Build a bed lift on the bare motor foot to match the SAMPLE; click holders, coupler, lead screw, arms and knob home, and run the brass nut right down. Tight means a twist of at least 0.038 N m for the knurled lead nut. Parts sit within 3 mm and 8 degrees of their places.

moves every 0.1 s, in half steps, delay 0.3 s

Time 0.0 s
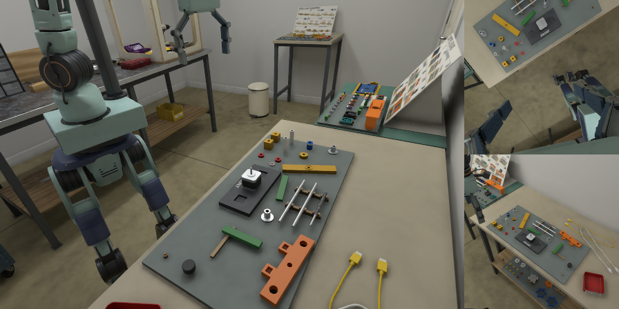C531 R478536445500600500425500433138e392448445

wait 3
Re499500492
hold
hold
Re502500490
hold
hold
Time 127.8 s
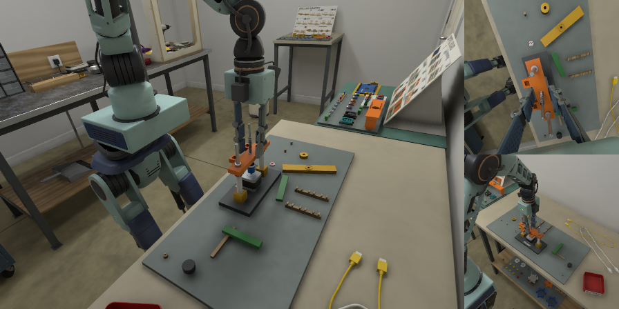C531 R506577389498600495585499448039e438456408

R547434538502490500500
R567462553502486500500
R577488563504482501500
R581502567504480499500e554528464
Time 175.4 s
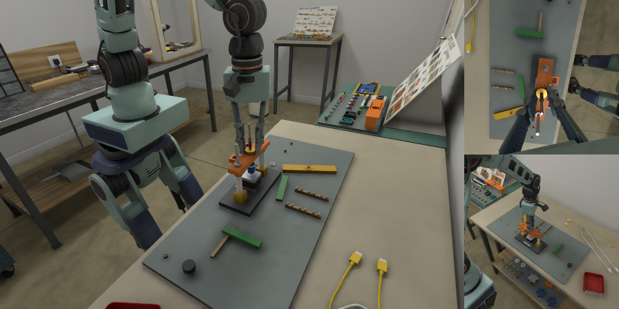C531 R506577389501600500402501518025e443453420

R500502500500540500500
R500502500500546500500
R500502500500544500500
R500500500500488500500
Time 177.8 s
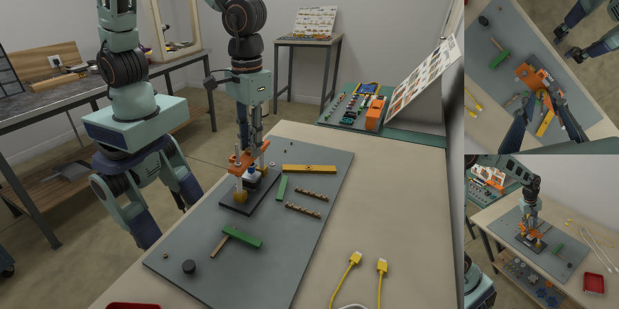C531 R506577389501600500446500584032e445453423

R500430500
R500414498500498500500
R500404488500486500500
R500410476502470502500
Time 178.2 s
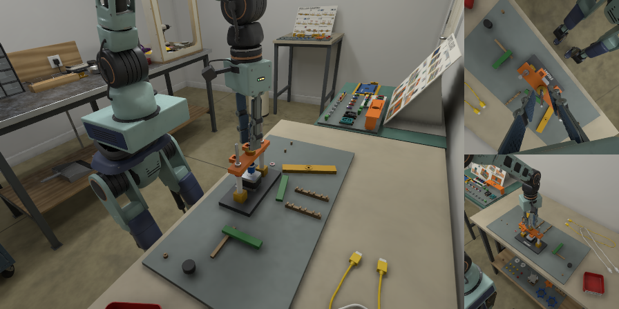C531 R506570389501600500446500584032e442452425

R500450462502454502500
R501496452500442502500
R502522446500436500500
R502526448500436500500
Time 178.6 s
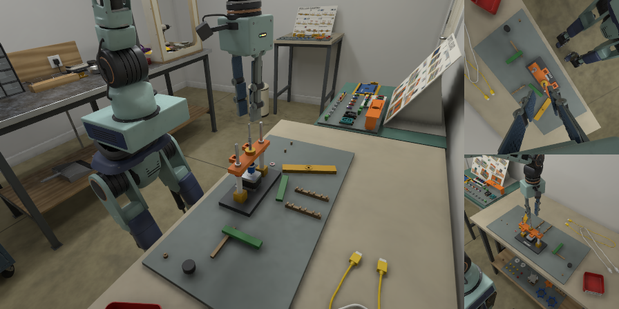C531 R506551385501600500433501575032e436450429

R500528447500436500500
R500528447500434500500
R500528447500434500500
R500526447498436498500e507516457
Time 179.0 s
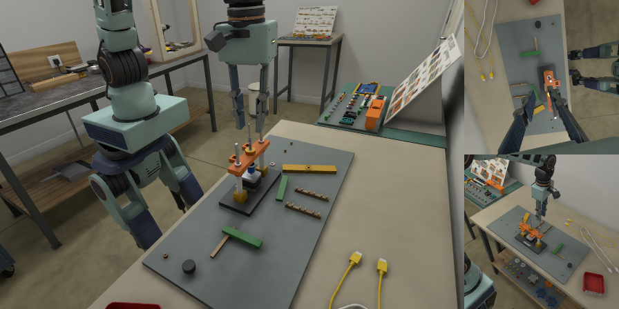C531 R506556372500600500405500530032e441452421

R500526447498436498500
R500526447500436500500
R500528449500436500500
R500530449498436500500
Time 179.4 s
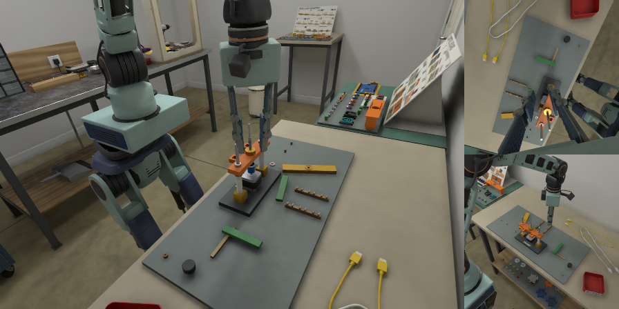C531 R506561362501600500401501487032e443455414

R498536447498436500500
R502550450500438498500
R501578456500448498500
R499600465498458500500
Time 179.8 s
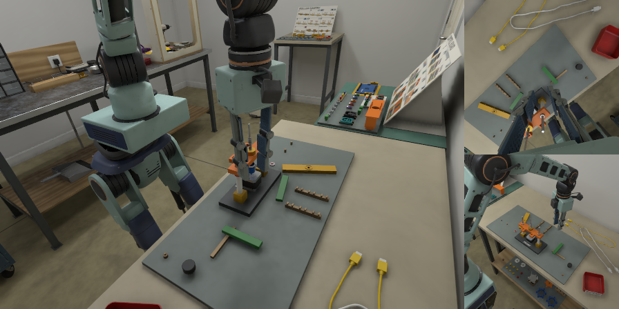C531 R506567351500600500419500441032e445460404

R501602480498474500500
R501588492498490500500
R498568500498496500500
R500546500
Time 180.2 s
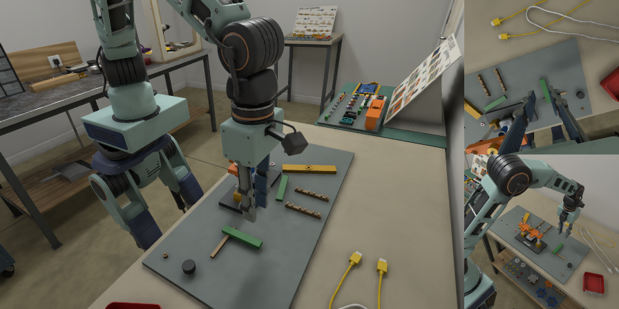C531 R506585342500600501445501416032e448469392

R500526502
hold
hold
hold
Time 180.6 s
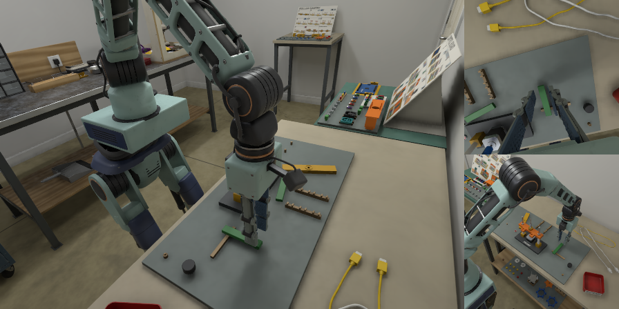C531 R506599341500600500448500415032e452476386

R500516498
R500530498
R502530500
R502520500
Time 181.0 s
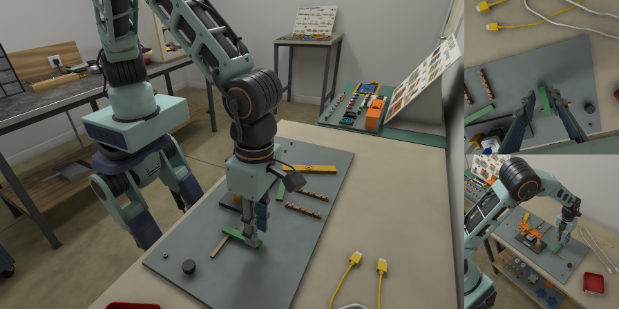C531 R506599341500600500448500415032e452476386

R500512500
hold
hold
R500498500500500500468
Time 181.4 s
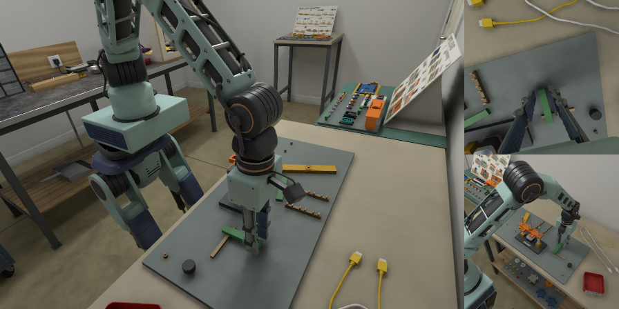C531 R506605341500600500448500415032e454478384

hold
hold
hold
hold
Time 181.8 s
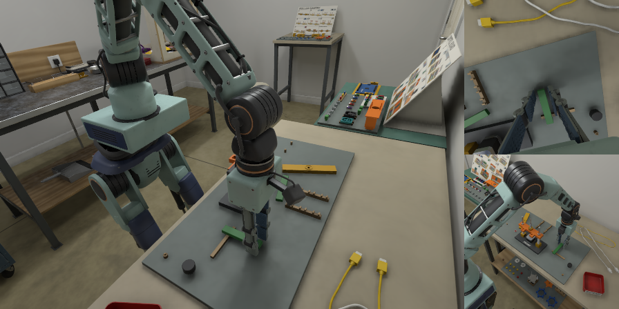C531 R506605341500600500448500415023e454479384

hold
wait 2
R500478500e488490502
R500454500
R498430500
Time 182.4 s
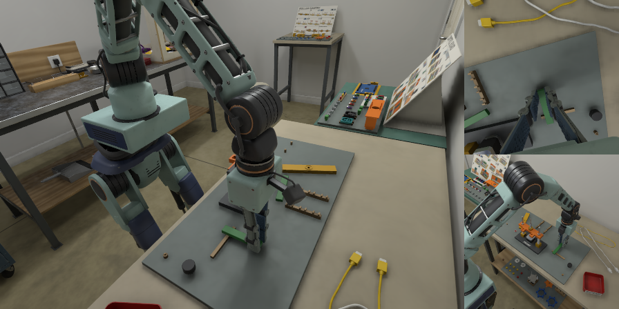C531 R506605341500600500448500415017e454479384

R500416502
R499406506
R496404516
R493408533
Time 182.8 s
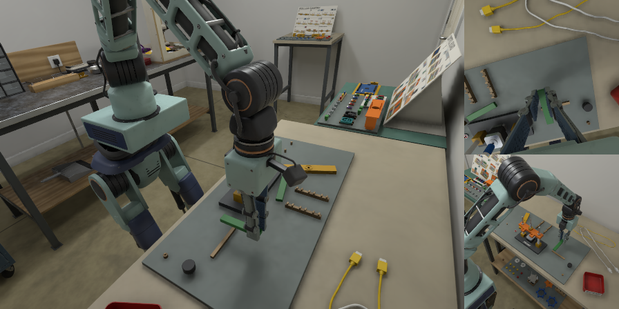C531 R506594341501600500448500415017e451474387

R488418551
R486430567
R482442578
R481446584
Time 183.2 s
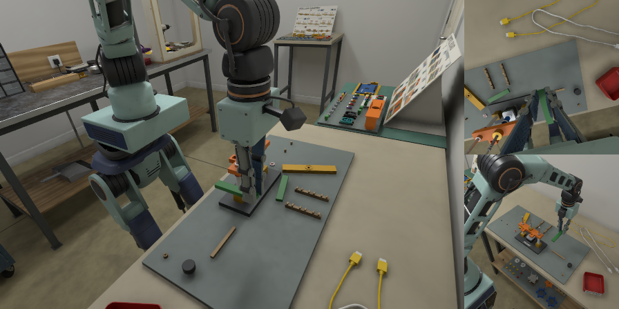C531 R505571348501600499448500415017e443462399

R481448586
R480458588
R480474588
R482512578
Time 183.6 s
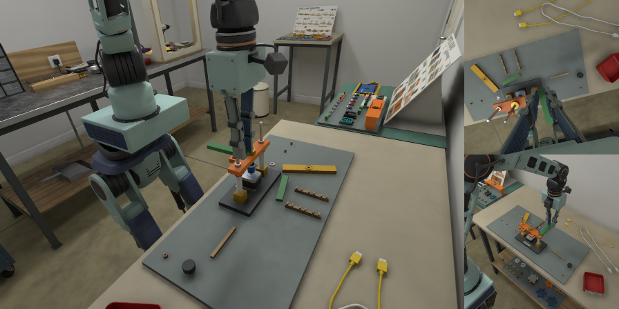C531 R501560364501600499448500415017e438455411

R486550563
R492572537
R498572516
R499558506
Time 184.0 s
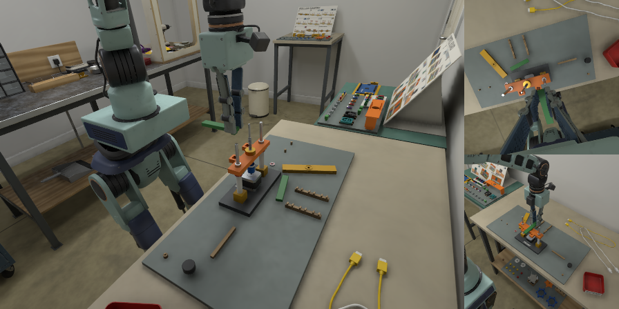C531 R497558382500600499448500415017e431449426

R500540502
R498520500
hold
hold
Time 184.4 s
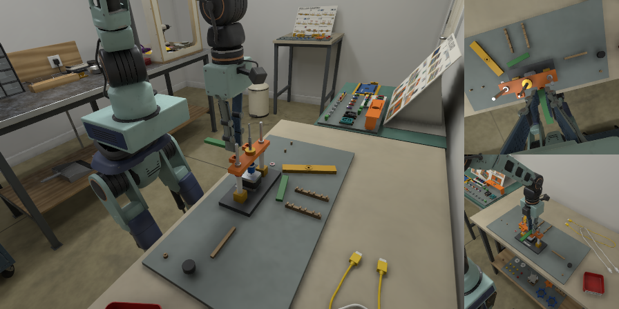C531 R496572385500600500448500415017e434451422

hold
R502504500
R502508500500500498500
R500510500
R498508500
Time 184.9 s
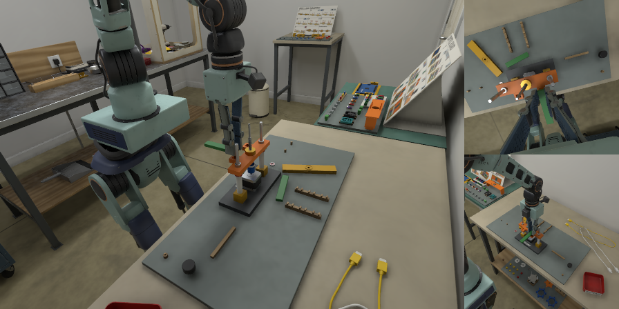C531 R496574385500600500448500415017e435451421

R500510498
R502512498
R502512500
R500510500
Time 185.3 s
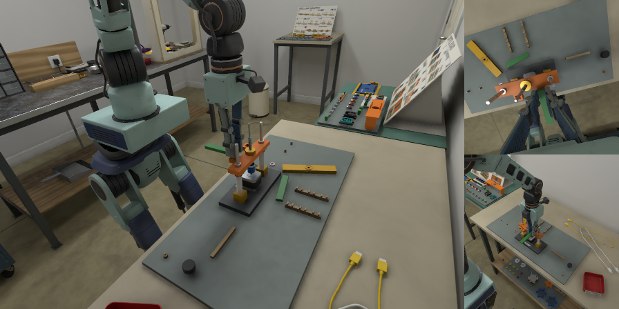C531 R496576385501600500448501415017e435451420

R500508500
R500508500
hold
hold
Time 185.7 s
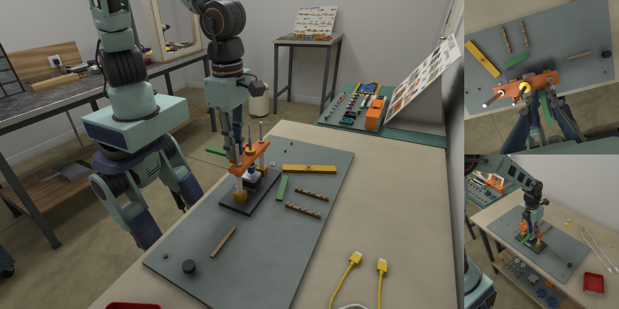C531 R496578385501600500448501415017e436452419

R500502500
R500498500
R500498500500500500500
hold
R500498500
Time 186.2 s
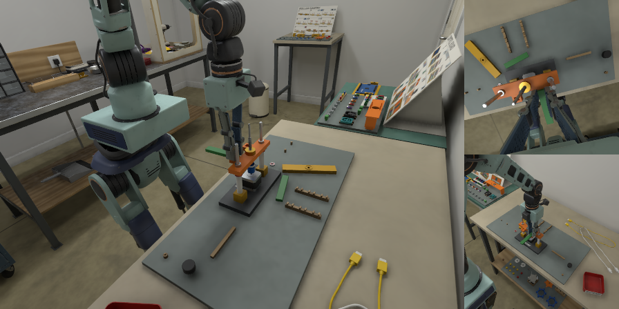C531 R496578385501600500448501415017e436452419

hold
R500498500500500500515
R500498500500500500508
hold
hold
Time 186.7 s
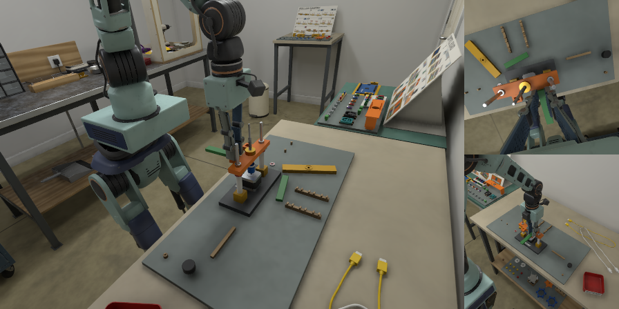C531 R496577385501600500448501415017e436452420

R500496500
R500478500
R500454500
R500426500
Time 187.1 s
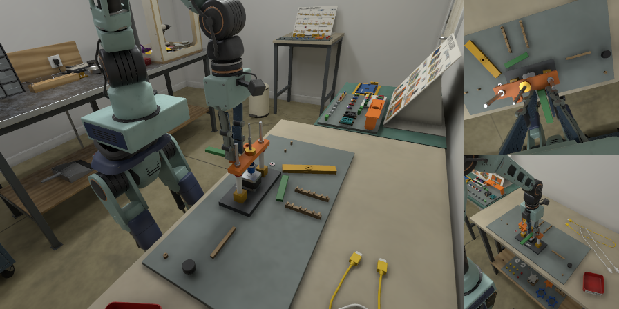C531 R496577385501600500448501415025e436452420

R502410498500494500500
R514414498500474498500
R527430496502452498500
R535458495502440498500
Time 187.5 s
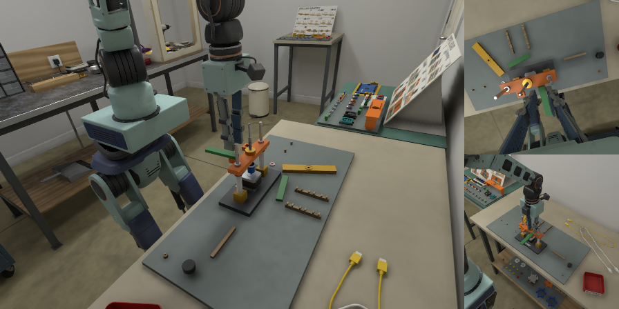C531 R496565385502600500448500415025e431449427

R537482496502436498500
R537492494500432498500
R537492494501432496500e511510467
R535492495501434496500
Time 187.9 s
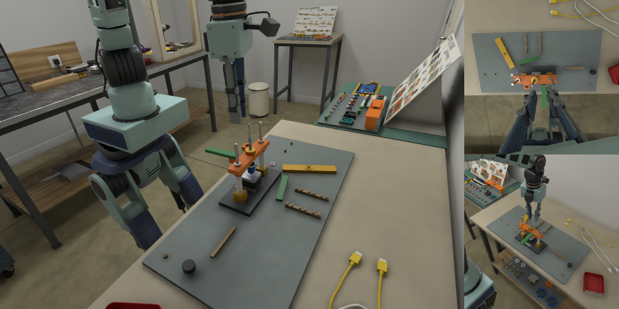C531 R502552384503600501482502402025e431449427

R535492493501436496500
R537492496501436496500
R537492496503434496500
R537494494501434496500
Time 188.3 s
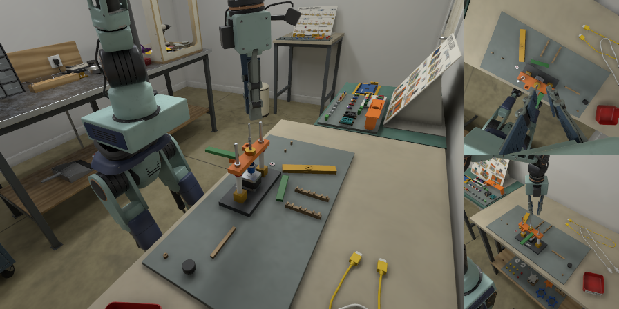C531 R510550383504600503533502405025e434451420

R535502493501434496500
R535528495501436496500
R533560495501440496500
R525594496500458498500
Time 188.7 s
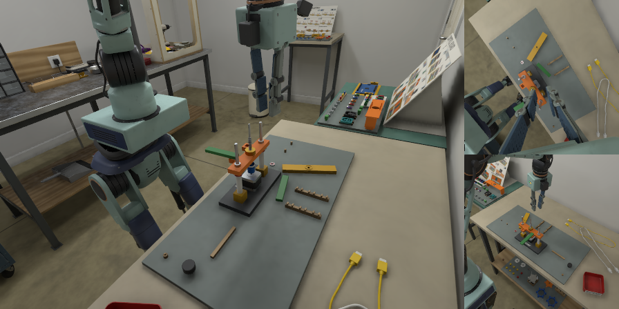C531 R518548382504600506574501433025e439455412

R512616498500478498500
R504624501
R500626502
R500612500
